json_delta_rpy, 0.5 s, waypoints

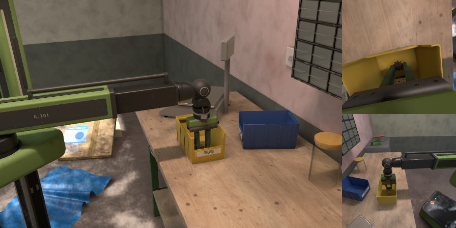R 486 576 783, 2 2 -100, -62 -78 -3, 28. Camera 1076 -394 1423, -56 73 -39, 80 59 -4

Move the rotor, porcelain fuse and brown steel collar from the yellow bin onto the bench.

{"arm": {"position": {"x": 1.2, "y": 1.9, "z": -2.1}, "rotation": {"roll": -0.2, "pitch": 0.4, "yaw": 0.0}, "grip": 0.45}}
